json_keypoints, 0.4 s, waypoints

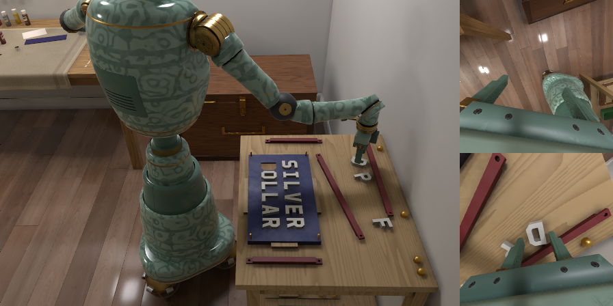R 259 -694 44, 0 0 -100, 100 8 0, 50. L 349 383 73, 0 0 -100, 0 -100 0, 110. Base. Camera -925 -943 1055, 62 43 -65, 53 -84 -5
{"right": {"points": [258.4, -694.7, 163.9, 223.7, -697.1, 43.9, 293.3, -691.8, 44.0]}, "left": {"points": [348.9, 383.2, 193.3, 348.8, 318.2, 73.3, 348.7, 448.2, 73.3]}, "base": [0.0, 0.0, 0.000]}

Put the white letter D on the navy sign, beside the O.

{"right": {"points": [257.6, -695.4, 139.5, 222.9, -697.7, 19.5, 292.5, -692.4, 19.5]}, "left": {"points": [348.6, 383.1, 193.4, 348.6, 318.1, 73.4, 348.5, 448.1, 73.4]}}
